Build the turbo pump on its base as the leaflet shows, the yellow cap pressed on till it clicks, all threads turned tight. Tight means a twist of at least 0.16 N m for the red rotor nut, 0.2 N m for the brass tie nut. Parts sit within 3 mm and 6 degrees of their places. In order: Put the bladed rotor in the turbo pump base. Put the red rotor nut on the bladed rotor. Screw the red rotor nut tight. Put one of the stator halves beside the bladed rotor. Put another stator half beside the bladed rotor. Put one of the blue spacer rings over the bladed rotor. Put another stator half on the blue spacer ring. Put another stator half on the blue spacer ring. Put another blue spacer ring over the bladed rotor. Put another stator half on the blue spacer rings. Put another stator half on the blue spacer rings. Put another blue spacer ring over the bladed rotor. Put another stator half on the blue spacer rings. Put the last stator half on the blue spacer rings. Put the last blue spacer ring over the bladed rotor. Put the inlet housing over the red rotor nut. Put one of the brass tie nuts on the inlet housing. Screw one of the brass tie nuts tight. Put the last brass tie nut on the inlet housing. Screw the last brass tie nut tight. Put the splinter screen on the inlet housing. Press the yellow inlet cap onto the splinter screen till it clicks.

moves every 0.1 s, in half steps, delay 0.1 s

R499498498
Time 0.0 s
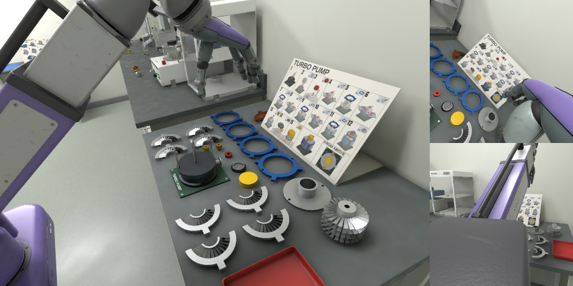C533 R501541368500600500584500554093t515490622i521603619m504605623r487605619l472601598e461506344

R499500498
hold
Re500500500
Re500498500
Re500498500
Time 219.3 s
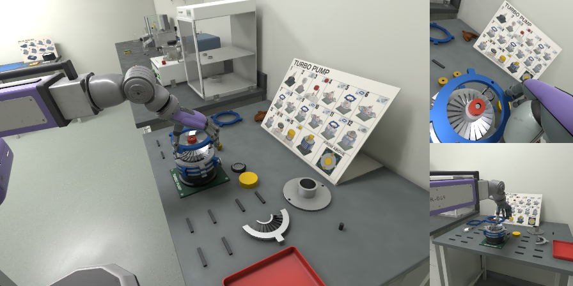C533 R477591391495600502595504531093t515493623i522607618m503608621r488602619l471600599e429541375

R499510498
R499510498
R499510498
R499510498
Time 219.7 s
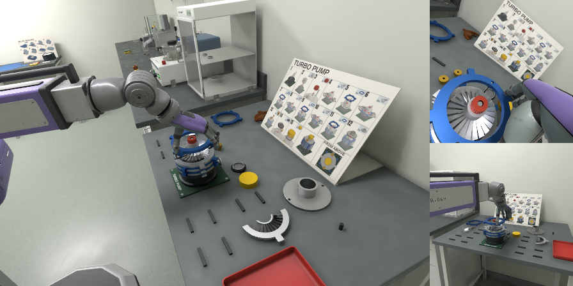C533 R476594391495600502595504531093t515493623i522607618m503608621r488602619l471600599e429543375

R500510500
R500512500
R499510498
R497506500t501544496i495466505m507484502
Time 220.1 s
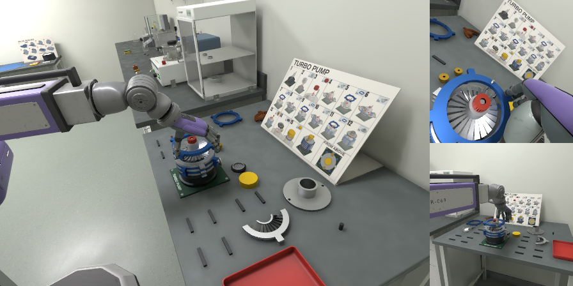C533 R477596391495600502595504531093t515493623i522607618m503608621r488602619l471600599e429545375

hold
hold
hold
R499516498
R499534498
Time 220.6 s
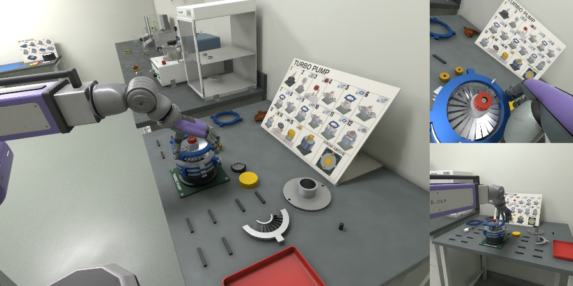C533 R476597391495600502595504531093t514493623i522607618m503608621r488602619l471600599e429546375

R499538498
R499526498
R499512498
R499504498
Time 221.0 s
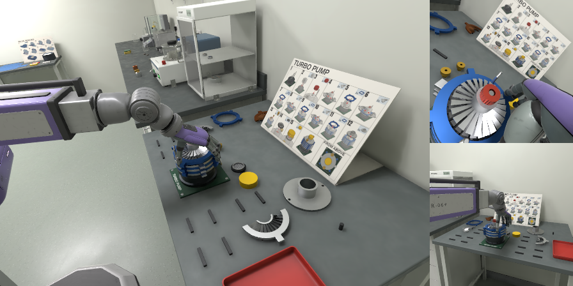C533 R476604391495600502595504531093t514493623i522607618m503608621r488602619l471600599e429551375

hold
hold
R500500500t501532500i497474505m503488502
R500502500t500511501i498492503m502496501
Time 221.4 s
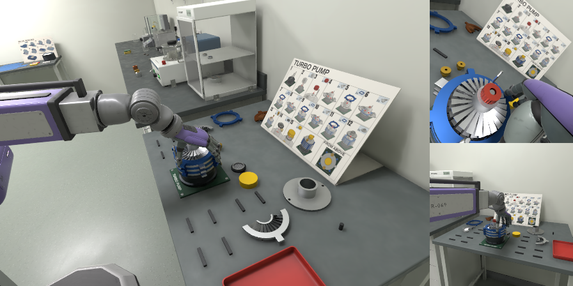C533 R476604391495600502595504531093t515493623i522607618m503608621r488602619l471600599e429552375

Rt500499500i500501500m500501500
Rr500501500l500501499
Ri499501500m501501499r500502500l500502499
Rt500501500m501501499r500502500
Rt500499499i499502498m501503498r500503500l500503498
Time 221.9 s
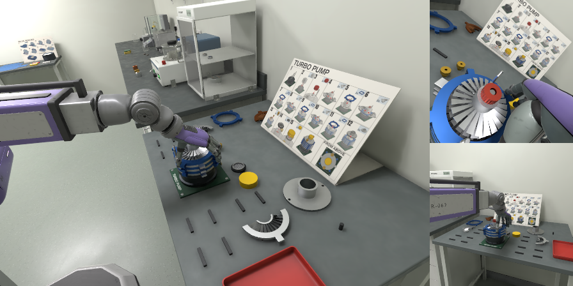C533 R476604391495600502595504531093t514490622i523609617m503610620r488603619l471601599e429552375

Rt500497498i499504497m500504497r500504499l500503498
Rt500497497i499504496
Rt500498499i500502498m500501499
R499498498t500497498i500499499r500504498l500502498
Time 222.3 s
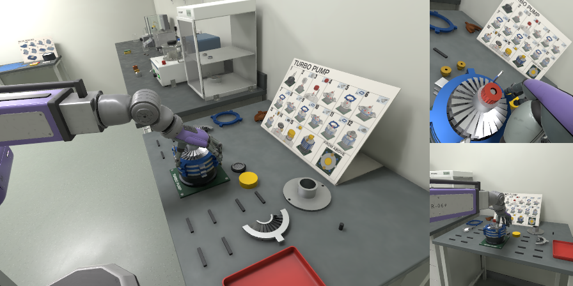C533 R476605391495600502595504531093t515487620i522613614m503614617r488607619l471604597e429552375

R499492498t500497499i500498501m501499502r500505497l500503498
R499476498t500497499m501498502
R500456500l500502498
R500440500
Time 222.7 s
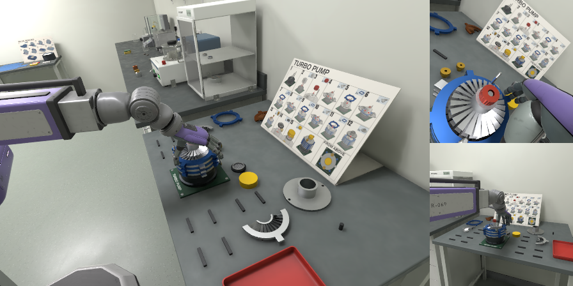C533 R476602391495600502595504531093t515484619i522611615m504613619r488612616l471607595e429551375

R500436500i500499500
R499444498
R499460498
R499478498
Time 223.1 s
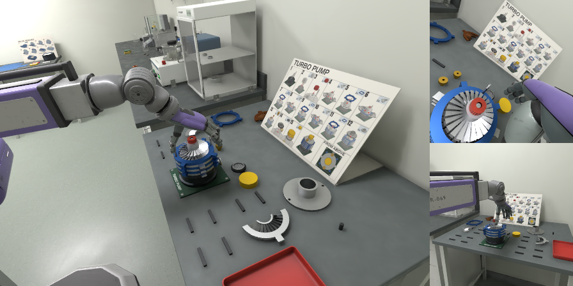C533 R476592391495600502595504531093t515483619i522610615m504612619r487612615l471608594e429541375

hold
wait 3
Ri498499501m500491502r500497501
Rt500503502i496497503m499470501r499480504l501490506
Rt500505502i495494503m501439485r500446497l503463510
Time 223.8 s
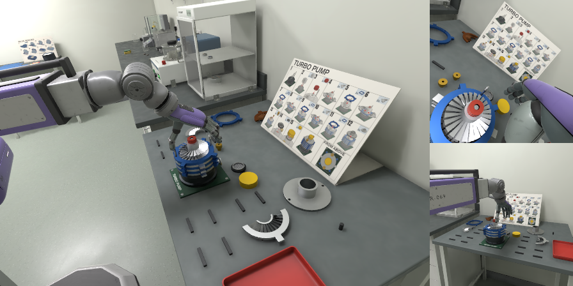C533 R476589391495600502595504531093t515483619i521610615m504610619r488612616l471608594e429539375

Rt500506503i496494503m502437469r503429472l507436495
Rm501461473r505443460l510438473
Rm501484481r503473467l505461469
Rm501495492l505487478
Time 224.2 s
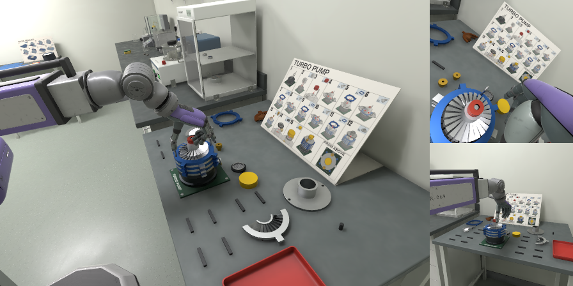C533 R476589391495600502595504531069t515489622i516604618m505542596r490539595l477546593e429539375

Rm500496494r500499497l502498494
R504498495499500498500t501502500i500498501m500498497r500499497l502499497
R517500479496498498500t501506500i500495502
R533508460492498496500t500509500i499492502l501500498
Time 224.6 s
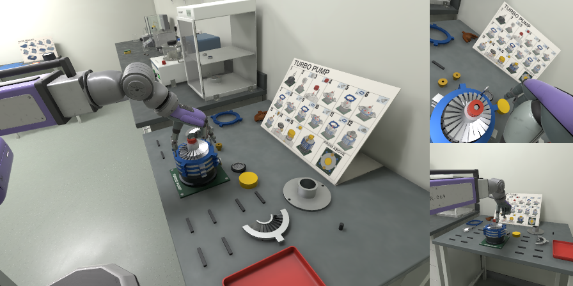C533 R476589391495600502595504531065t515490622i516603619m506537588r491532581l481533573e429539374

R550522438489498495500t500511500i500491503
R562534428487498495500t500511500i500490502
R567542421485498493500t500511500i500492502
R567544421485498493500t500510500i500492501
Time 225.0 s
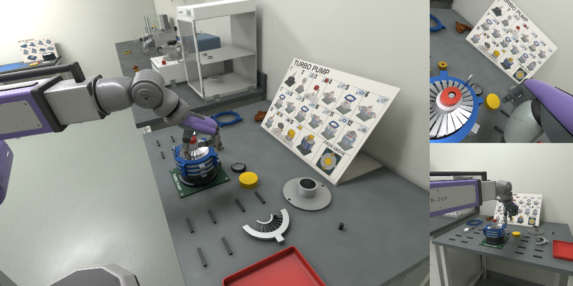C533 R486593380498600496595503532047t515502622i516592622m506536587r491531578l481532571e436542368

R566542420484498491500t500508500i500492501
R566542420484498491500t500506500i500490501
R566542420484496491500t500505499i500489500
R566544420484496491500t500505500i500489500
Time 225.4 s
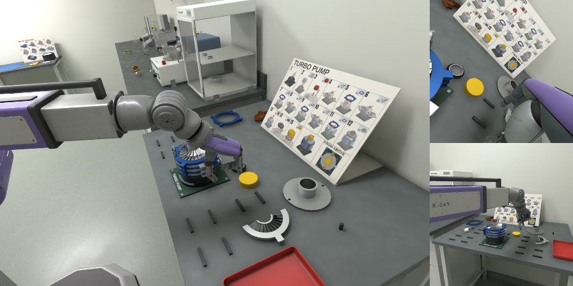C533 R499601364503599486594502534031t515513622i516582623m506536587r491531578l481532571e448550359

R566542420484498491500t500505500
R566544420484498491500t500506500i500495500
R564542421485498493500t500507500
R562540425485496493500t500507500
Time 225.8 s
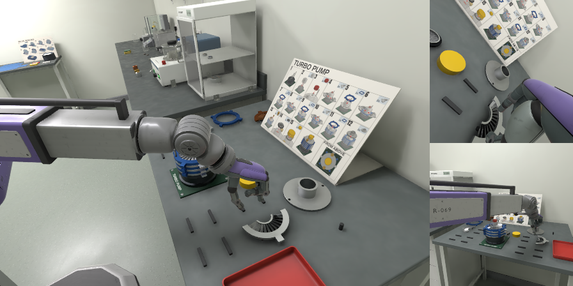C533 R513610348508597477594501535019t515519622i516571623m506536587r491531578l481532571e459558349

R553534436487498492500t500505499i500490499m500500499r500500499l501500499
R538524454491498494500t499499500i499499500m500500499l501500500
R518512477t500501500m500500501
Rm500500501
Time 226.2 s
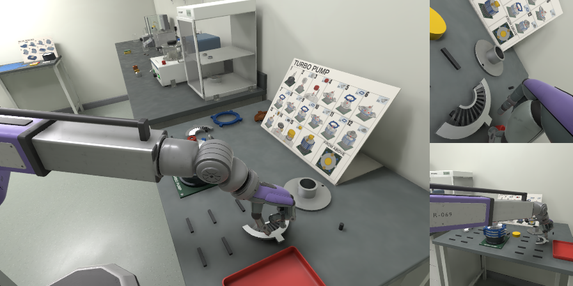C533 R523617336512594469593501537010t515525622i515565623m506536586r491531578l482532570e468565341

R498498501499500498500
hold
hold
R499508498
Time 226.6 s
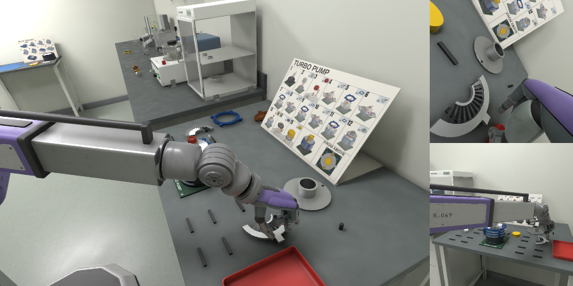C533 R524618335512594468593500537011t515526622i515569623m506536587r491531578l482532570e469566340

R499524498t500501500i500498500
R498536501t500502500i500497500
R498538501499500498500t501510497i502489498m500499498r500499498l501500499
R498528501t500502500i500499500m500500499r501500500l500500501
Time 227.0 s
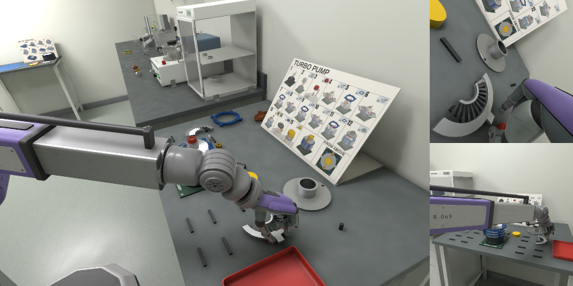C533 R524622334512594468593500537010t515527622i515567623m506536587r491531578l482532570e469569340

Rt500505499i501494499r500500499l501500500
Rt501513496i502486497m500499497r500499497l501500498
Rt502523491i504476492m500498496r500499496l502499496
Rt504530485i506469486m500498496r500499496
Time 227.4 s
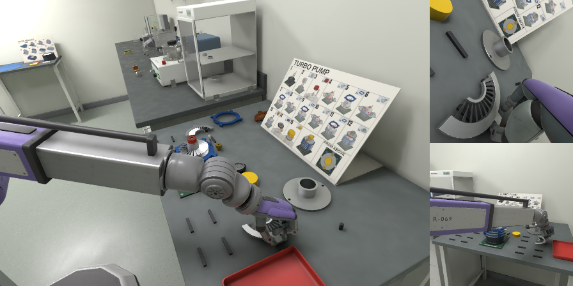C533 R524626335513594468593500537000t516533621i516560622m506536586r491531577l482532569e469573341

Rt505538477i508461478m500498496r500499496l502499496
Rm500499496r500499496l501499496
Rt506541475i509460476m500499496r500499496l501499496
Rm501499496r500499496l501500496
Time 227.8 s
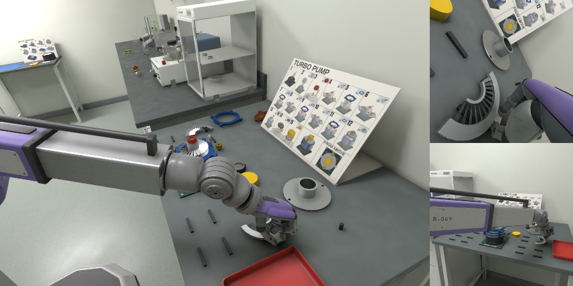C533 R524626335513594468593500537000t515534621i517558622m506533580r492530573l483530564e469573341

Rm501499496r500499496l501500497
Rm500499496r500499496l501500497
Rm500499496r500499496
hold
Rm500500497r500500497l500501499
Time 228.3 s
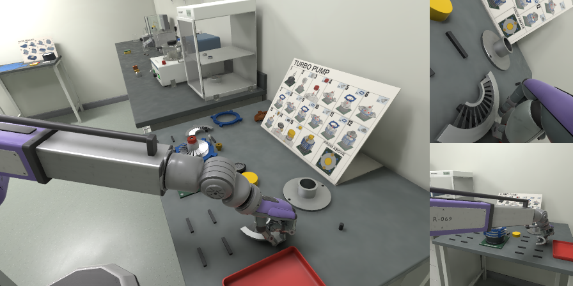C533 R524626335513594468593500537000t514534621i516558621m507532573r492528567l484530558e469573341

R498496501
hold
Rt508541474m500501498r500501498
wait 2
R497472500
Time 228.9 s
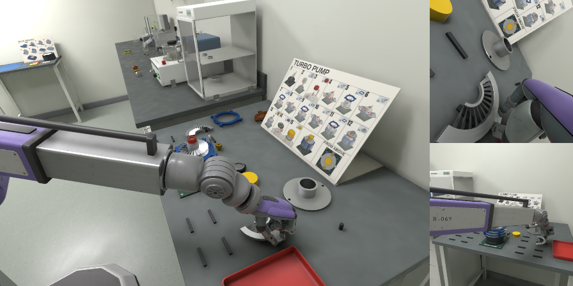C533 R524626335513594468593500537000t514534621i516558621m507533570r492529565l483531557e469573341

R497446500
R496426501
R495422503
R486418512
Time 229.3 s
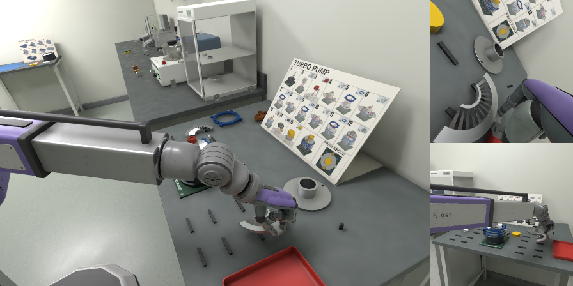C533 R524616335513594468593500537000t514534621i516558621m507533570r492529565l483531557e468566341

R474420523
R454430539
R439444555
R425462570
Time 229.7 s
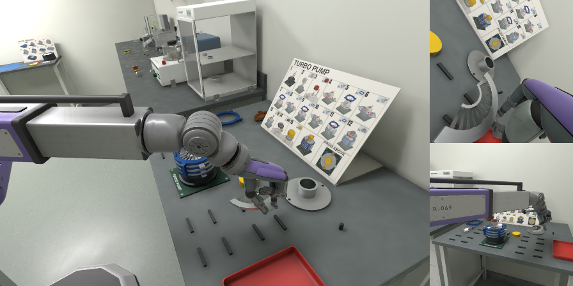C533 R518601340513594468593500537000t514534621i516558621m507533570r492529565l483531557e463553344

R416472576
R413480578
R415482577
R413482578t510541474i509460477r499500498
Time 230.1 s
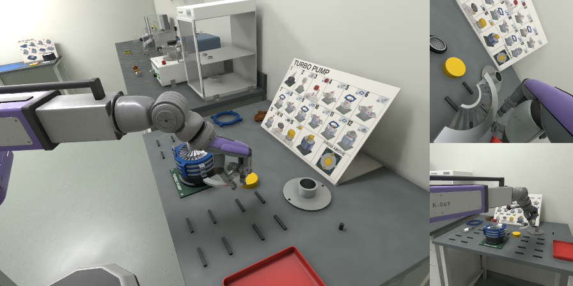C533 R502596355513594468593500537000t514534621i516558621m507533570r492529565l483531557e448548357

R416482576503500500500
R428484565
R446490548
R468494527
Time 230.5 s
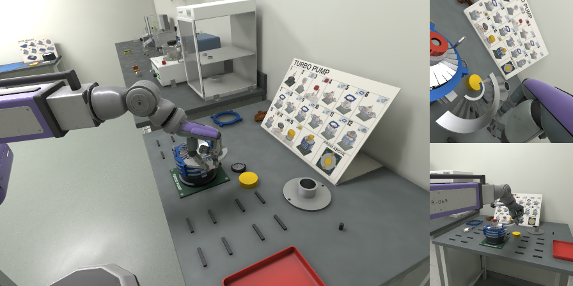C533 R487593369514594468593499537000t519535621i516559622m507533570r492529564l483531557e432545368

Rt503539475i509459476
hold
hold
hold
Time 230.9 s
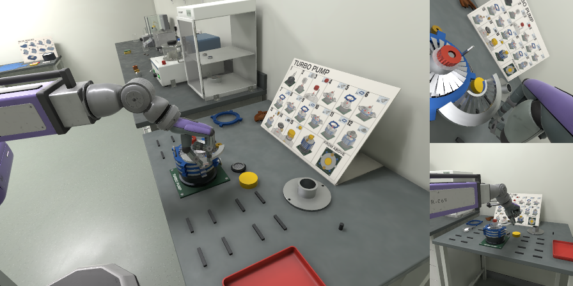C533 R484593371513594469593499537000t520536621i516559622m507533570r492529564l483531557e428544371

hold
R500500500
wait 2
R499498498
Rt501539475i509458475
hold
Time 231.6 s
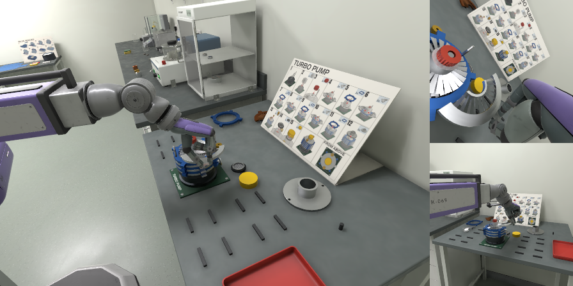C533 R484593371513594469593499537000t520536621i516559622m507533570r492529564l483531557e428545371

R498502501500494500500
R499510506500486503500
R499518508497478507500
R498524511497474510500
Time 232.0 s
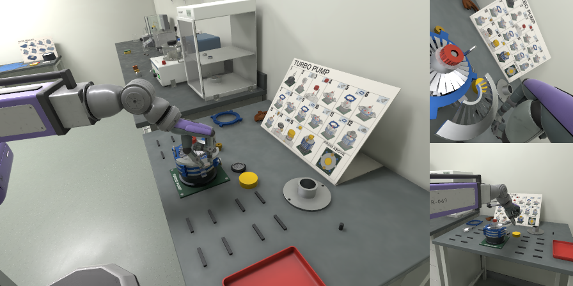C533 R484594372514594469591500541000t514536620i516560622m507533570r492529564l483531557e428545370

R498528511499476508500t509537476i509457474
R497530507499482506500
R498526504t514537477i509457475
hold
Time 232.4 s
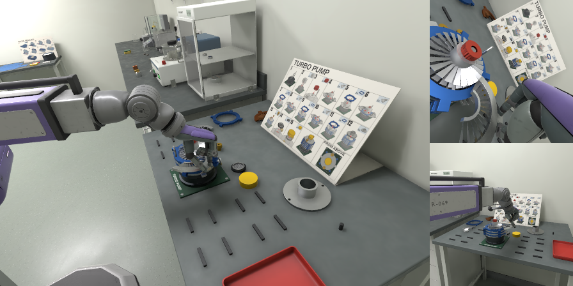C533 R484599373514594469584505554000t509536620i517559622m507533570r492529564l483531557e431548369

Rt514539475i509459476
hold
hold
hold
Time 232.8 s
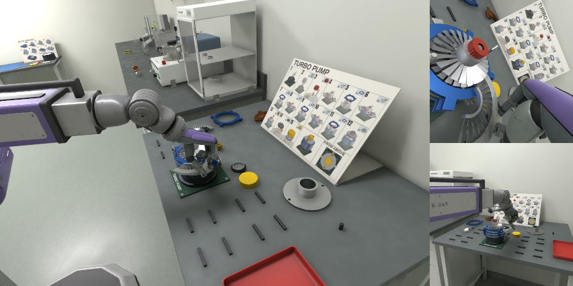C533 R484601374514594469583506555000t511536621i517559622m507533570r492529564l483531557e431550369

R498500504
R496500505
R496500508t514540474
R495498511
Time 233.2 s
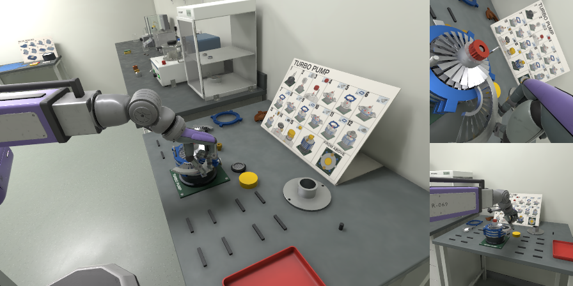C533 R484601374514594470583506555000t512535621i516559622m507533570r492529564l483531557e431550369

R494498512
R494498512
R495498511
R495498511t503539475
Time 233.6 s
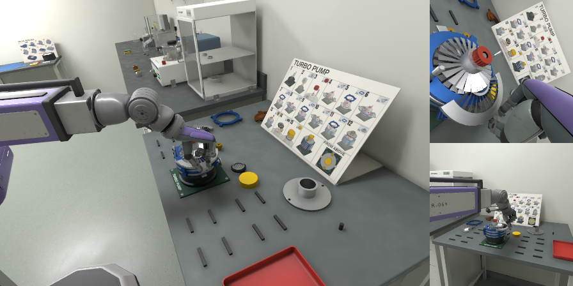C533 R483601377514594469583506555000t522536621i516559622m507533570r492529564l483531557e430550371

R495498511
R494500512
R494500512t499538476
R494498512
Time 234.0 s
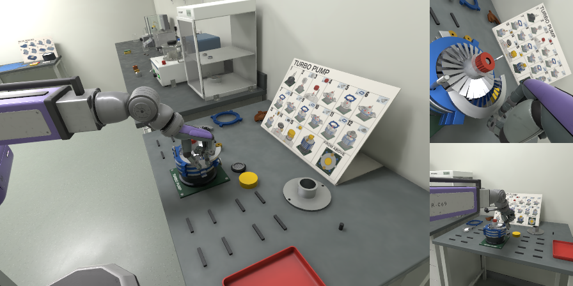C533 R482601379514594469583506555000t524537621i516559622m507533570r492529564l483531557e429550373

R495498511
R495498511500498500500t497537476i509458475
R499498498500500500500
hold
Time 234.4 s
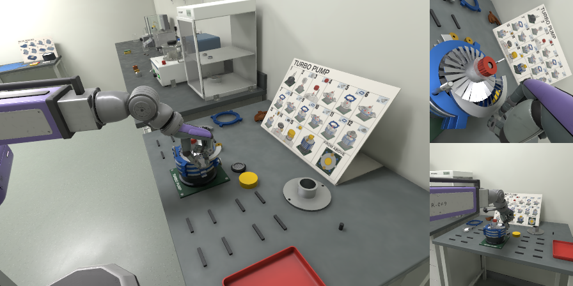C533 R481601380514594469583506555000t523537621i516560622m507533570r492529564l483531557e428550375

hold
R499498498500498500500t497537476i509457474
hold
hold
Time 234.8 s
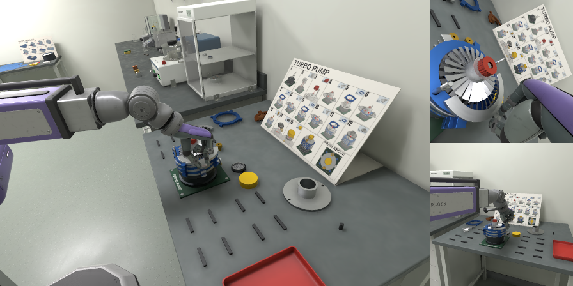C533 R481601380514594469583506556000t520537620i516561622m507533570r492529564l483531557e428550374

R503500490t501536477i510455473
R506500484
R506500484
hold
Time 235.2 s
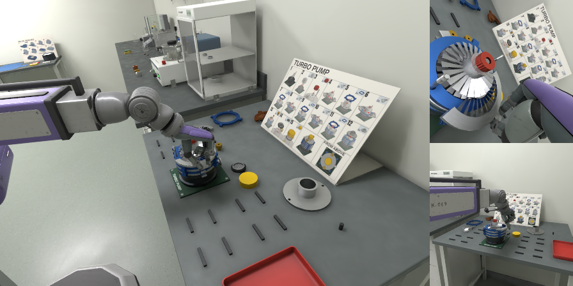C533 R482601378514594469583506556000t517537620i516561622m507533570r492529564l483531557e429550373

hold
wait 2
R501498494
R503498490
R504498488
